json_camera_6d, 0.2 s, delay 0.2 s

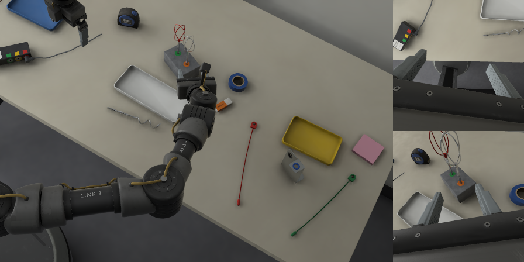R -15 -175 1717, -15 -54 83, 99 -7 13, 59. L -349 -280 1554, -8 47 88, 74 62 -27, 110. Camera 2407, 8 -47 -88
{"right": {"position": [-0.015, -0.175, 1.717], "rotation": [0.008, -0.841, -0.540, 0.989, -0.075, 0.131], "gripper": 0.059}, "left": {"position": [-0.349, -0.280, 1.554], "rotation": [0.670, -0.625, 0.401, 0.738, 0.621, -0.266], "gripper": 0.110}}

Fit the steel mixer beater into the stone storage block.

{"right": {"position": [-0.009, -0.165, 1.681], "rotation": [0.011, -0.840, -0.542, 0.988, -0.074, 0.135], "gripper": 0.065}, "left": {"position": [-0.349, -0.280, 1.554], "rotation": [0.670, -0.625, 0.401, 0.738, 0.621, -0.266], "gripper": 0.110}}
